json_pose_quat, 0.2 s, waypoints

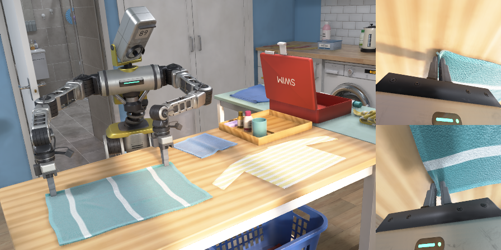R 606 -382 15, 9 2 -100, 98 18 9, 11. L 527 52 15, 8 1 -100, 98 17 8, 5. Base. Camera 1960 -198 650, -92 23 -32, 26 96 -7
{"right": {"position": [0.606, -0.382, 0.015], "rotation": [0.027, 0.639, 0.768, 0.036], "gripper": 0.011}, "left": {"position": [0.527, 0.052, 0.015], "rotation": [0.029, 0.642, 0.766, 0.030], "gripper": 0.005}, "base": [0.000, 0.000, 0.000]}

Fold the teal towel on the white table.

{"right": {"position": [0.605, -0.383, 0.013], "gripper": 0.005}, "left": {"position": [0.526, 0.052, 0.013], "rotation": [0.027, 0.642, 0.766, 0.029], "gripper": 0.006}}
